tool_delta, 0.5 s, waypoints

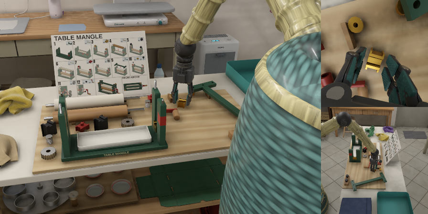R 106 658 1253, 0 100 0, 96 0 -28, 46. Base. Camera 706, 1 49 87, 100 -2 0

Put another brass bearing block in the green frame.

R500500499500501500478 B500500500
